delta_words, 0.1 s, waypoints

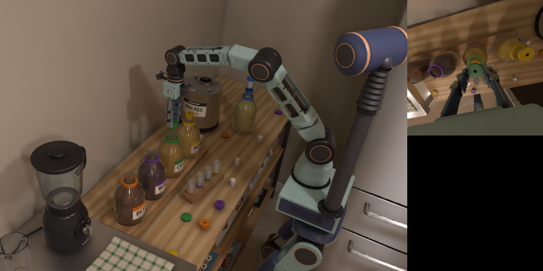R -39 928 1457, 0 100 -1, 40 1 92, 39. Base. Camera 1219, 5 56 82, 100 -9 0

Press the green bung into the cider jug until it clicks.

R right 0 cw 1 close 8 B500500500
